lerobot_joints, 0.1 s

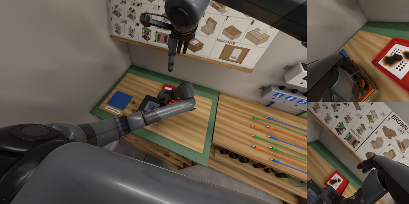R joints 96 44 -62 101 -111 94 -105, 503 49 453, 0 0 -100, 100 0 0, 96, tips 17 -13 122, 29 106 123, 6 107 125, -18 107 121. L joints 31 4 -48 77 -6 -113 118, 542 59 103, 0 -1 -100, -32 -95 0, 18, tips 16 -29 123, 25 -64 124, 6 -63 124, -14 -43 56. Torso joints 769. Base. Head 16 56. Camera 119 19 712, 54 15 -83, 28 -96 0
{"right_j1.pos": 95.6, "right_j2.pos": 43.7, "right_j3.pos": -61.7, "right_j4.pos": 100.7, "right_j5.pos": -111.0, "right_j6.pos": 93.6, "right_j7.pos": -105.4, "right_grip.pos": 100, "right_thumb_x.pos": 16.8, "right_thumb_y.pos": -12.7, "right_thumb_z.pos": 121.9, "right_index_x.pos": 29.1, "right_index_y.pos": 106.0, "right_index_z.pos": 123.5, "right_middle_x.pos": 5.6, "right_middle_y.pos": 107.0, "right_middle_z.pos": 124.6, "right_ring_x.pos": -18.0, "right_ring_y.pos": 106.8, "right_ring_z.pos": 121.1, "left_j1.pos": 31.4, "left_j2.pos": 4.2, "left_j3.pos": -48.5, "left_j4.pos": 77.0, "left_j5.pos": -5.6, "left_j6.pos": -113.0, "left_j7.pos": 118.4, "left_grip.pos": 19, "left_thumb_x.pos": 15.8, "left_thumb_y.pos": -28.6, "left_thumb_z.pos": 123.3, "left_index_x.pos": 25.0, "left_index_y.pos": -63.9, "left_index_z.pos": 124.4, "left_middle_x.pos": 5.6, "left_middle_y.pos": -62.9, "left_middle_z.pos": 124.3, "left_ring_x.pos": -13.6, "left_ring_y.pos": -43.0, "left_ring_z.pos": 56.3, "t1.pos": 769.4, "forward.pos": 0.0, "left.pos": 0.0, "turn_left.pos": 0.0, "pan.pos": 16.0, "tilt.pos": 56.0}

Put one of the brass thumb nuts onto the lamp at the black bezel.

{"right_j1.pos": 95.8, "right_j2.pos": 43.4, "right_j3.pos": -61.8, "right_j4.pos": 100.6, "right_j5.pos": -111.1, "right_j6.pos": 93.8, "right_j7.pos": -105.3, "right_grip.pos": 100, "right_thumb_x.pos": 16.8, "right_thumb_y.pos": -12.7, "right_thumb_z.pos": 121.9, "right_index_x.pos": 29.1, "right_index_y.pos": 105.9, "right_index_z.pos": 123.5, "right_middle_x.pos": 5.6, "right_middle_y.pos": 107.0, "right_middle_z.pos": 124.6, "right_ring_x.pos": -18.0, "right_ring_y.pos": 106.8, "right_ring_z.pos": 121.1, "left_j1.pos": 28.9, "left_j2.pos": 9.3, "left_j3.pos": -51.6, "left_j4.pos": 84.3, "left_j5.pos": -6.1, "left_j6.pos": -108.1, "left_j7.pos": 110.8, "left_grip.pos": 4, "left_thumb_x.pos": 17.2, "left_thumb_y.pos": -47.1, "left_thumb_z.pos": 117.9, "left_index_x.pos": 24.1, "left_index_y.pos": -55.8, "left_index_z.pos": 122.4, "left_middle_x.pos": 5.6, "left_middle_y.pos": -53.3, "left_middle_z.pos": 120.9, "left_ring_x.pos": -13.5, "left_ring_y.pos": -43.0, "left_ring_z.pos": 56.2, "t1.pos": 769.4, "forward.pos": -0.1, "left.pos": 0.0, "turn_left.pos": 0.0, "pan.pos": 16.0, "tilt.pos": 56.0}
